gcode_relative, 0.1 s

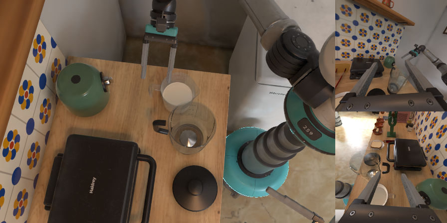R 319 -369 272, 55 51 -66, 67 -74 0, 59. L 359 52 384, 31 -95 -7, -87 -31 39, 80. Camera 517 -57 1072, -19 -25 -95, -79 61 0

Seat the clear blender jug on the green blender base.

T1 G91 G1 X9.6 Y4.3 Z-20.2 A-1.6 B2.1 C0.5 S39.4
